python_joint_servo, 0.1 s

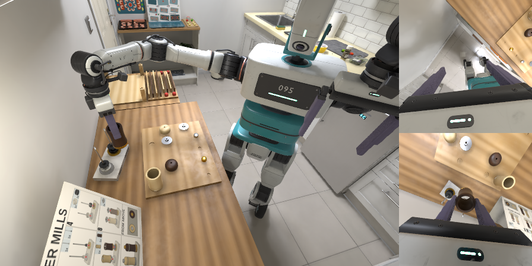R joints 117 66 -108 68 -82 100 -145, 478 -527 219, 0 1 -100, 55 83 1, 55. L joints 145 34 -106 102 137 -98 65, 346 140 381, 0 0 -100, 0 -100 0, 128. Torso joints 391. Base. Camera 791 -38 719, -64 -28 -71, -44 90 4
right.servo_j([2.034, 1.146, -1.890, 1.189, -1.430, 1.738, -2.534])
right.gripper.move(0.055)
left.servo_j([2.533, 0.601, -1.843, 1.778, 2.390, -1.719, 1.129])
left.gripper.move(0.128)
torso.move(0.391)
base.move(0.000, 0.000, 0.000)

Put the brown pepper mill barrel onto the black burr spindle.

right.servo_j([2.065, 1.071, -1.875, 0.952, -1.461, 1.815, -2.639])
right.gripper.move(0.044)
